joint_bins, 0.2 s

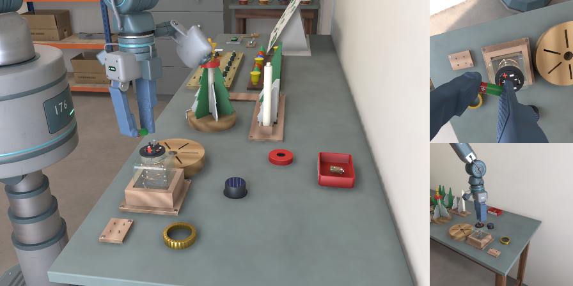R joints 30 35 110 -5 32 6, 479 -271 167, 1 -6 -100, 51 86 -5, 28. Torso joints 244. Base. Camera 721 -983 500, -13 88 -45, 99 14 -3

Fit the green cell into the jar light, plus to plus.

123 130 128 128 129 71 54 128 128 128 128
